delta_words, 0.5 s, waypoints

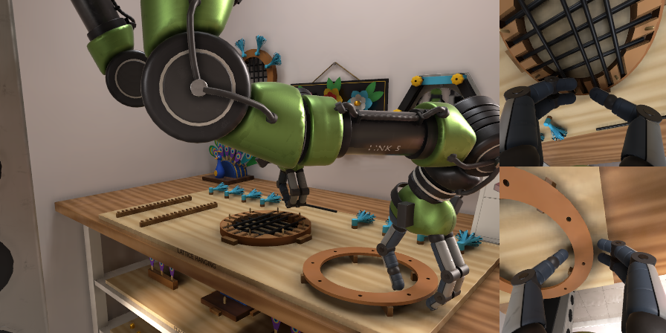R 235 273 535, 0 100 0, 58 0 -82, 43, tips 0 -31 145, 12 30 146, -12 30 146. L 92 253 916, 2 100 -6, -28 6 96, 17, tips 0 18 129, 12 -16 130, -12 -16 131. Base. Camera 1048, 0 17 99, 100 2 0

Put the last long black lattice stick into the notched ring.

R right 0 ccw 1 open 1t500499500i500500500m500500500 L right 44 away 118 tipaway 4 cw 47 tipright 1t500500500i500500500m500500500 B500500500
